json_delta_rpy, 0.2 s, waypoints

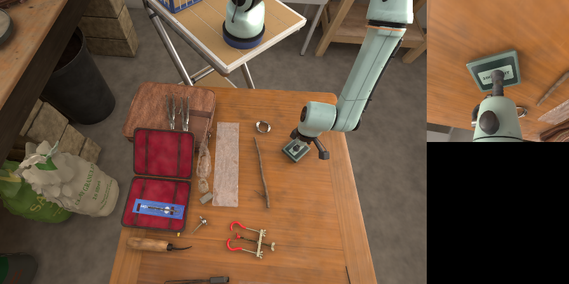R 752 -211 19, 9 -5 -99, 0 -100 5, 40. Camera 811 -650 757, -34 26 -90, 62 78 0

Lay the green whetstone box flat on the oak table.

{"arm": {"position": {"x": -2.1, "y": -6.0, "z": 32.2}, "rotation": {"roll": -1.2, "pitch": -1.4, "yaw": 0.0}}}
